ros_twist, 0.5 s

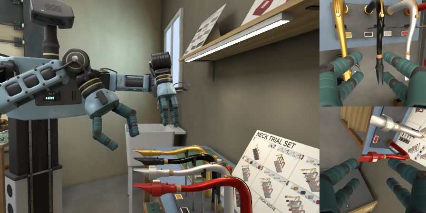R 564 -97 303, 49 25 -83, 37 81 46, 46, tips 18 -31 131, 19 31 131, -19 31 131, -19 -31 131. L 521 178 316, 26 -9 -96, 64 -73 24, 31, tips 19 23 130, 19 -24 131, -19 -23 131, -19 23 131. Base. Camera 999 -524 427, -60 80 -7, 80 60 1

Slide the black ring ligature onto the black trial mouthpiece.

right_twist: {linear: {x: 0.135, y: 0.065, z: 0.011}, angular: {x: -0.77, y: -0.57, z: 1.00}}
right_gripper: {position: 0.046}
right_thumb: {thumb_x: 0.000, thumb_y: 0.000, thumb_z: 0.000}
right_index: {index_x: 0.000, index_y: 0.000, index_z: 0.000}
right_middle: {middle_x: 0.000, middle_y: 0.000, middle_z: 0.000}
right_ring: {ring_x: 0.000, ring_y: 0.000, ring_z: 0.000}
left_twist: {linear: {x: 0.000, y: 0.000, z: -0.001}, angular: {x: 0.00, y: 0.00, z: 0.00}}
left_gripper: {position: 0.030}
left_thumb: {thumb_x: 0.000, thumb_y: 0.000, thumb_z: 0.000}
left_index: {index_x: 0.000, index_y: 0.000, index_z: 0.000}
left_middle: {middle_x: 0.000, middle_y: 0.000, middle_z: 0.000}
left_ring: {ring_x: 0.000, ring_y: 0.000, ring_z: 0.000}
cmd_vel: {linear: {x: 0.000, y: 0.000}, angular: {z: 0.000}}
